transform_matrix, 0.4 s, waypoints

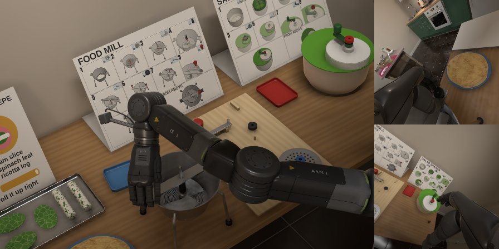R 437 -9 442, 0 0 -100, 100 0 0, 96, tips 15 -12 123, 21 106 124, 4 106 125, -13 107 122, -28 104 102. L 387 713 182, 0 0 -100, 85 -53 0, 30, tips 15 -24 124, 21 -70 125, 4 -70 126, -13 -70 122, -28 -72 109. Base. Camera -566 945 1350, 67 -26 -70, -41 -91 -6
right matrix: -0.001 1.000 -0.001 0.437 1.000 0.001 -0.002 -0.009 -0.002 -0.001 -1.000 0.442; gripper: 0.096; thumb: 0.015 -0.012 0.123; index: 0.021 0.106 0.124; middle: 0.004 0.106 0.125; ring: -0.013 0.107 0.122; little: -0.028 0.104 0.102
left matrix: 0.533 0.846 -0.001 0.387 0.846 -0.533 -0.002 0.713 -0.002 0.000 -1.000 0.182; gripper: 0.030; thumb: 0.015 -0.024 0.124; index: 0.021 -0.070 0.125; middle: 0.004 -0.070 0.126; ring: -0.013 -0.070 0.122; little: -0.028 -0.072 0.109
base: 0.000 0.000 0.000

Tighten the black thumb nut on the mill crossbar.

right matrix: -0.001 1.000 0.000 0.436 1.000 0.001 -0.002 -0.010 -0.002 0.000 -1.000 0.442
left matrix: 0.411 0.912 -0.001 0.386 0.912 -0.411 -0.001 0.713 -0.001 0.000 -1.000 0.184; gripper: 0.021; thumb: 0.015 -0.025 0.124; index: 0.021 -0.061 0.125; middle: 0.004 -0.059 0.126; ring: -0.013 -0.061 0.122; little: -0.028 -0.063 0.109
